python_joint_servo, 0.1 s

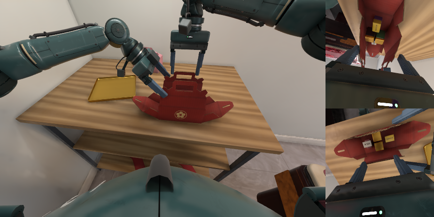R joints 111 19 -97 70 -63 102 -120, 497 -88 968, -16 2 -99, 14 99 -1, 77. L joints 96 30 -87 89 123 -63 -44, 476 -18 929, -9 -66 -74, 99 -14 1, 110. Torso joints 250. Base. Head -1 46. Camera 109 -2 1178, 69 -1 -72, -2 -100 0
right.servo_j([1.942, 0.332, -1.696, 1.226, -1.099, 1.776, -2.087])
right.gripper.move(0.077)
left.servo_j([1.671, 0.527, -1.526, 1.561, 2.139, -1.101, -0.768])
left.gripper.move(0.110)
torso.move(0.250)
base.move(0.000, 0.000, 0.000)
head.move(-0.019, 0.805)

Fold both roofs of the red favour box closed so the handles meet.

right.servo_j([1.940, 0.331, -1.697, 1.225, -1.101, 1.773, -2.088])
right.gripper.move(0.092)
left.servo_j([1.673, 0.568, -1.526, 1.648, 2.121, -1.076, -0.725])
